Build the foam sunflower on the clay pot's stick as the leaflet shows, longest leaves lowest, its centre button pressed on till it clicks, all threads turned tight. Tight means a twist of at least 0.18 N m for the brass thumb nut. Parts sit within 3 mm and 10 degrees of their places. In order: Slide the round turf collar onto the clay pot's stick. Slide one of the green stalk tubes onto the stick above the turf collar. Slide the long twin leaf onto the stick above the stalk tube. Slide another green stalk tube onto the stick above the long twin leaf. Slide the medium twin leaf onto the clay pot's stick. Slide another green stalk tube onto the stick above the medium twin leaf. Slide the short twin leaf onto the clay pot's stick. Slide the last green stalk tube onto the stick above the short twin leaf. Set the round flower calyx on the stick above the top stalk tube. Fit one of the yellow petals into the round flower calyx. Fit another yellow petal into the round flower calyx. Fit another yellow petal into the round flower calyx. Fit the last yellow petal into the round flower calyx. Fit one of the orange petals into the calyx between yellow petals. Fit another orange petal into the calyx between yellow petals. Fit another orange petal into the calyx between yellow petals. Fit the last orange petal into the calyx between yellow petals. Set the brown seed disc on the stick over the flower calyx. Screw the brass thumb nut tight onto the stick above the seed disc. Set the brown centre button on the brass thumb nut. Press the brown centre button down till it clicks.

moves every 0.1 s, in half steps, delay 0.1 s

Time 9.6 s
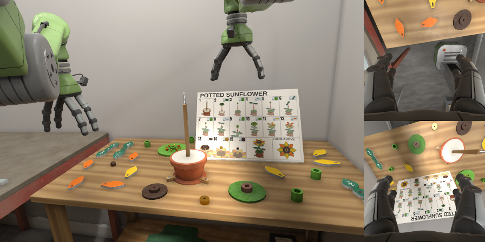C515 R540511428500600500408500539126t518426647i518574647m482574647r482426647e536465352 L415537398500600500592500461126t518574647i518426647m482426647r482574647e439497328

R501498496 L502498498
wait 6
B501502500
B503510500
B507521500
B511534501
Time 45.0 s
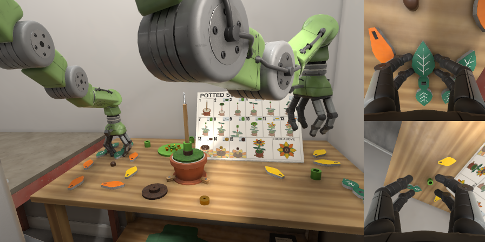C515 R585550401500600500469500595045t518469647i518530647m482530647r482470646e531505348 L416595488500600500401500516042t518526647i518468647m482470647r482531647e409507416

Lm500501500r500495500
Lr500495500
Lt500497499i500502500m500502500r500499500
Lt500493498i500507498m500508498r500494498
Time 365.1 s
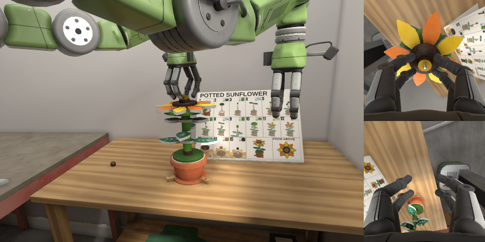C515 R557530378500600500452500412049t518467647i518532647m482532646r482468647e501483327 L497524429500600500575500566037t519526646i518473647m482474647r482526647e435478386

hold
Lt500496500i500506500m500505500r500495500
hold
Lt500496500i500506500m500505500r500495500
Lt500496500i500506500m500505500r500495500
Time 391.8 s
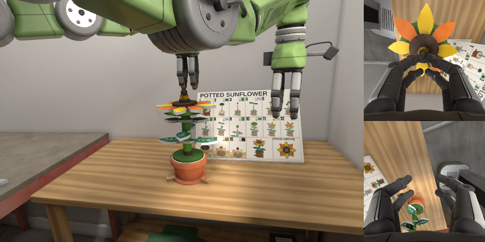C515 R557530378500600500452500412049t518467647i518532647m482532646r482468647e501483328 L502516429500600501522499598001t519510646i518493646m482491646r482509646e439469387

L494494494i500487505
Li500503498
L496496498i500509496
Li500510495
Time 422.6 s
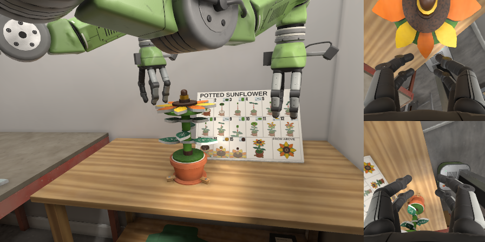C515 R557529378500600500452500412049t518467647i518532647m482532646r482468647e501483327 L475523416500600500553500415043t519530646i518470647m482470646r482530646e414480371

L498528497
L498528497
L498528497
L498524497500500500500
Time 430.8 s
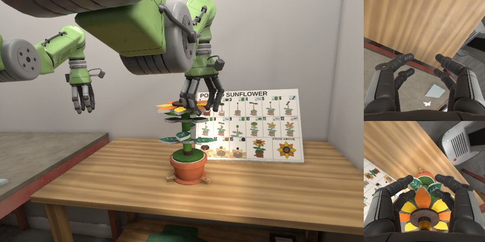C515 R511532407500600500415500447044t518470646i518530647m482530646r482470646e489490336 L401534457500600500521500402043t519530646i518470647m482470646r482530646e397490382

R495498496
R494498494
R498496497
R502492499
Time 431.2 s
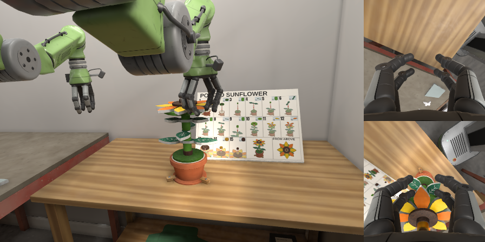C515 R510532406500600500415500447044t518470646i518530647m482530646r482470646e489490335 L401534457500600500521500402043t519530646i518470647m482470646r482530646e397490382

R505486501
R508480502
R508482502
hold
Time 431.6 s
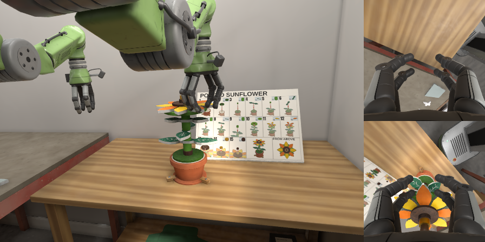C515 R511529407500600500415500447044t518470646i518530647m482530646r482470646e490489336 L401534457500600500521500402043t519530646i518470647m482470646r482530646e397490382

R501496497
hold
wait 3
R501500497
R502500496
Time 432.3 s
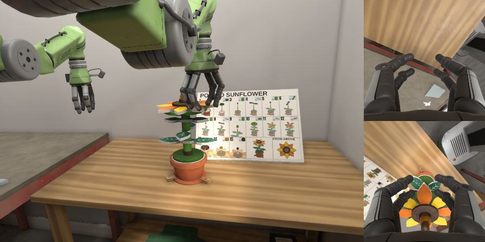C515 R511528407500600500415500447044t518470646i518530647m482530646r482470646e490488336 L401534457500600500521500402043t519530646i518470647m482470646r482530646e397490382

hold
hold
hold
R499482498
R500466500498496501500
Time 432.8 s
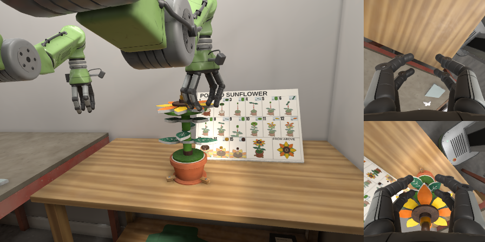C515 R511529407500600500415500447044t518470646i518530647m482530646r482470646e490488336 L401534457500600500521500402043t519530646i518470647m482470646r482530646e397490382

R509462511498482501500
R518470522500468500500
R526486533500456500500
R529498538500448500500
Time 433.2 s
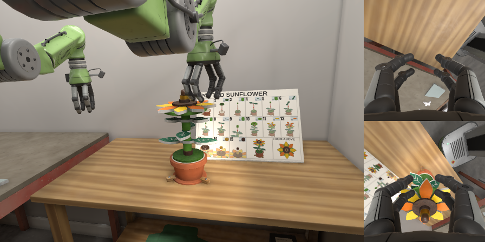C515 R513522410500600500422500438044t518470646i518530647m482530646r482470646e491483339 L401534457500600500521500402043t519530646i518470647m482470646r482530646e397490382

R531504540501444502500
R531504540503444501500
R528504537502448499500
R524502532502452499500
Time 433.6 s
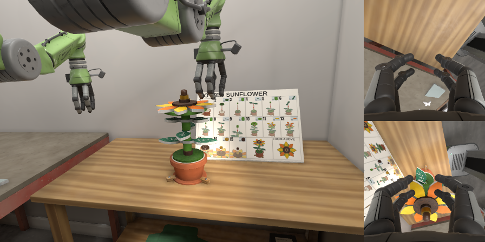C515 R519523418499600499451499413044t518470646i518530647m482530646r482470646e495479348 L401535457500600500521500402043t519530646i518470647m482470646r482530646e397490382

R519502524502464499500
R514502515504474500500
R507500508
R503498501502496499500
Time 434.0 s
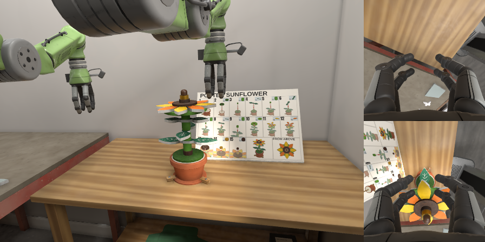C515 R523523424500600499476499403044t518470646i518530647m482530646r482470646e498477353 L401534457500600500521500402043t519530646i518470647m482470646r482530646e397490382

hold
hold
R499510498
R499522498
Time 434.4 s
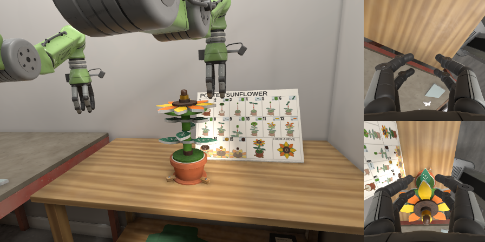C515 R523523424500600500478500402044t518470646i518530647m482530646r482470646e498477353 L401534457500600500521500402043t519530646i518470647m482470646r482530646e397490382

R498528497
R498528497e498508497
R496528498
R498524497
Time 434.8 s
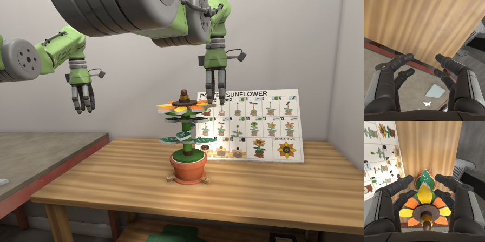C515 R523529424500600500478500402044t518470646i518530647m482530646r482470646e497479353 L401535457500600500521500402043t519530646i518470647m482470646r482530646e397490382

R497514495
R499504494
R499500491
R499498491
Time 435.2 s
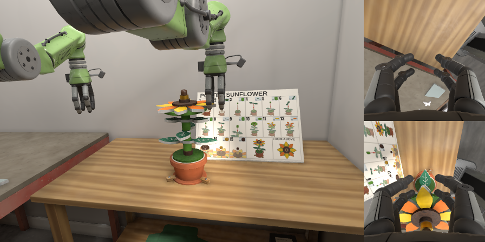C515 R523532424500600500478500403044t518470646i518530647m482530646r482470646e497480352 L401534457500600500521500402043t519530646i518470647m482470646r482530646e396490382

R499498491
R498498492
R498500492
R498500492
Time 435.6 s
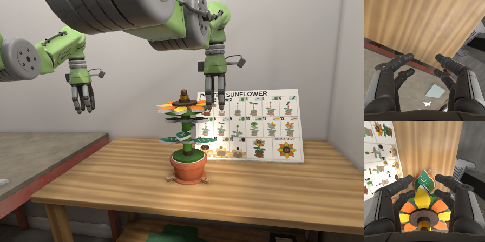C515 R522532423500600500478500403044t518470646i518530647m482530646r482470646e497481351 L401534457500600500521500402043t519530646i518470647m482470646r482530646e397490382

R499498491
hold
R501494497
R502490503
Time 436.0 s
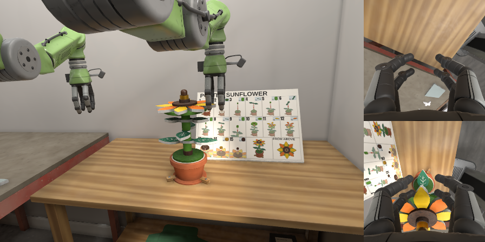C515 R522532422500600500478500403044t518470646i518530647m482530646r482470646e496481350 L401534457500600500521500402043t519530646i518470647m482470646r482530646e397490382

R501484506
R501480506
R501484502
hold
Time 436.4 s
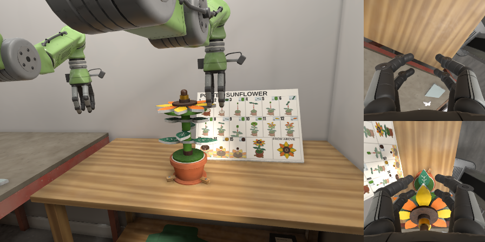C515 R522529423500600500478500403044t518470646i518530647m482530646r482470646e497479351 L401534457500600500521500402043t519530646i518470647m482470646r482530646e397490382

hold
hold
R499482498
R498466501500496500500
R496462514500484500500
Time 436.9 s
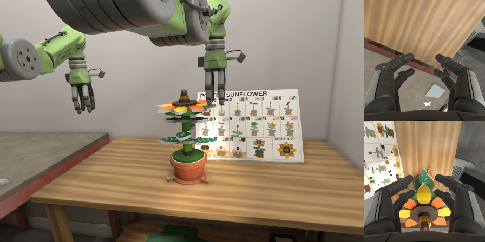C515 R523528423500600500478500403044t518470646i518530647m482530646r482470646e497478351 L401534457500600500521500402043t519530646i518470647m482470646r482530646e396490382

R496470528500468500500
R492484542500454500500
R491496547500446500500
R492504549503444501500
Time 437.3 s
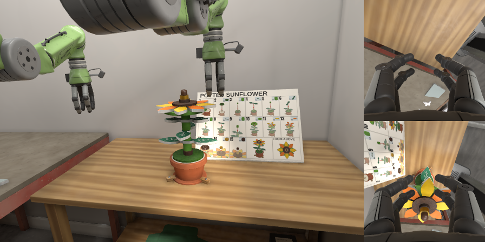C515 R522522429500600500498500400044t518470646i518530647m482530646r482470646e498473357 L401534457500600500521500402043t519530646i518470647m482470646r482530646e397490382

R492504549503446501500
R491504545502448499500
R491502540502454499500
R494502529503464501500
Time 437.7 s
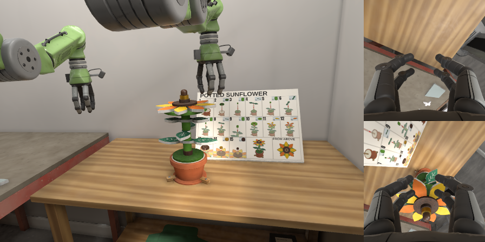C515 R520523439500600499536499407044t518470646i518530647m482530646r482470646e498469366 L401534457500600500521500402043t519530646i518470647m482470646r482530646e397490382

R495500519503474501500
R498500508
R500500500
hold
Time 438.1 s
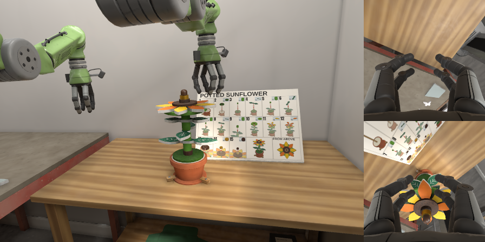C515 R519524444500600500553500415044t518470646i518530647m482530646r482470646e498467370 L401534457500600500521500402043t519530646i518470647m482470646r482530646e397490382

hold
R501510497
R499520498e501500502
R499528498500498500500
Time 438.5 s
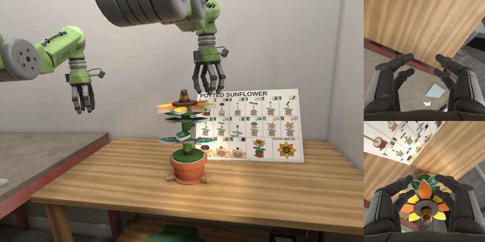C515 R519524444500600500553500415044t518470646i518530647m482530646r482470646e498467370 L401534457500600500521500402043t519530646i518470647m482470646r482530646e396490382

R501528497
R500528496
R500522496
R501516495
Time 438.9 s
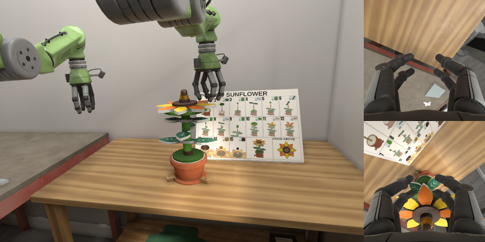C515 R519530444500600500554500416044t518470646i518530647m482530646r482470646e498469370 L401535457500600500521500402043t519530646i518470647m482470646r482530646e396490382

R503506494
R505498492
R504498491
R502498492
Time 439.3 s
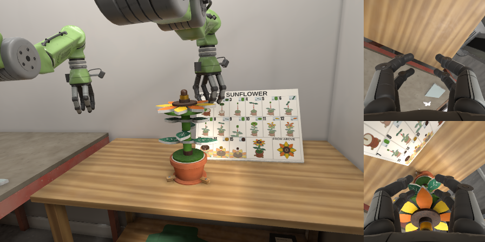C515 R519532444500600500554500416044t518470646i518530647m482530646r482470646e498470369 L401534457500600500521500402043t519530646i518470647m482470646r482530646e396490382

R502498492
R503498494
R505498492
R504498491
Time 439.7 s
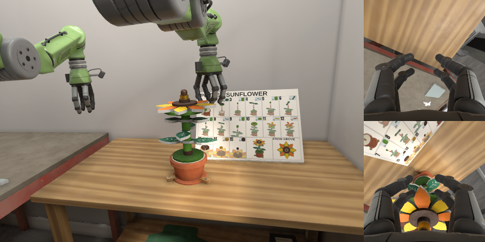C515 R520532443500600500554500416044t518470646i518530647m482530646r482470646e499470368 L401534457500600500521500402043t519530646i518470647m482470646r482530646e396490382

hold
R499494498
R497490502
R496484505
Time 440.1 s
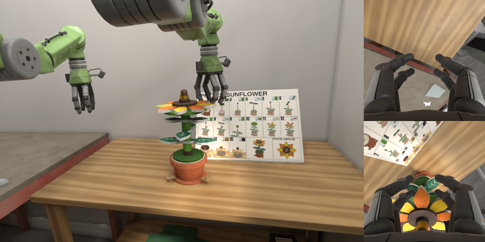C515 R520532442500600500554500416044t518470646i518530647m482530646r482470646e499470367 L401534457500600500521500402043t519530646i518470647m482470646r482530646e396490382

R496480505
R498484501
hold
hold
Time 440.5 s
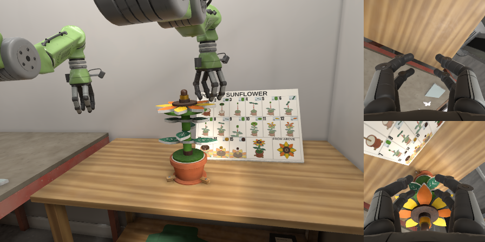C515 R519529443500600500554500416044t518470646i518530647m482530646r482470646e498469369 L401535457500600500521500402043t519530646i518470647m482470646r482530646e396490382

hold
R501482497
R497466499500498500500e501494506
R487460505500484500500e497488511
R473470513500468500500e491482517
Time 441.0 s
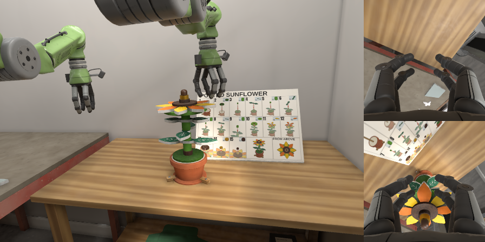C515 R519525443500600500554500416044t518470646i518530647m482530646r482470646e499468369 L401534457500600500521500402043t519530646i518470647m482470646r482530646e397490382

R465482523500454500500e487482521
R459498524500448500500
R457506525500444500500
R458504527500444500500
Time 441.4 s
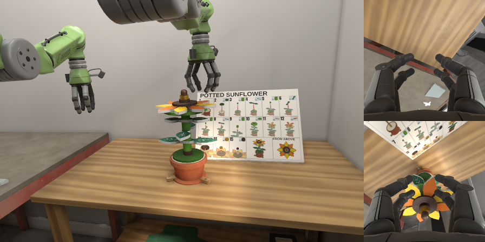C515 R513522448500600500576500435044t518470646i518530647m482530646r482470646e496465372 L401535457500600500521500402043t519530646i518470647m482470646r482530646e397490382

R460504523500448500500
R466502520503454501500
R473502513503464501500
R483500510501476502500
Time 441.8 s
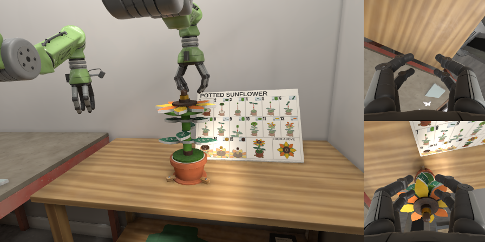C515 R505523453500600500594500467044t518470646i518530647m482530646r482470646e492462377 L401535457500600500521500402043t519530646i518470647m482470646r482530646e397490382

R490500503500488500500
R497498499
L501498497
hold
